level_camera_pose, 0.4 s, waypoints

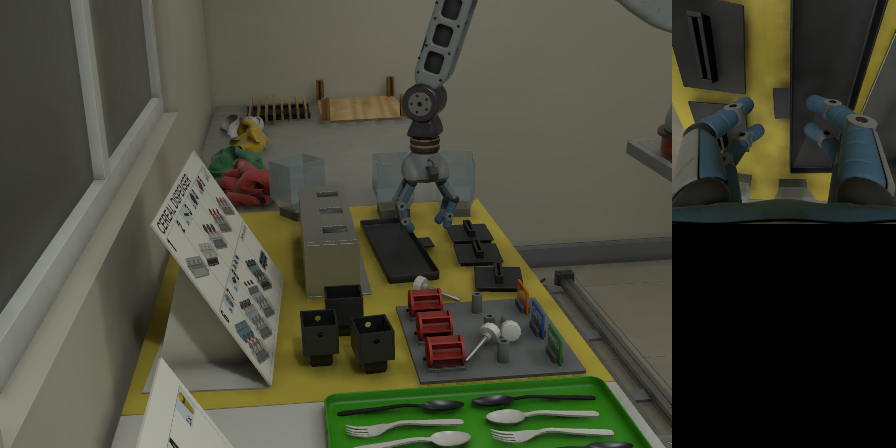R 160 586 1696, -1 100 0, -99 -1 -14, 58, tips 18 -41 147, 18 33 147, -18 33 147, -18 -33 147. Base. Camera 649, -1 33 95, 100 4 0
R540647674499600500401499486058t500500500i500500500m500500500r500500500 B500500500

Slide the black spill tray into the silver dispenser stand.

R540648674500600500401500486044t500511500i500496500m500496500r500504500
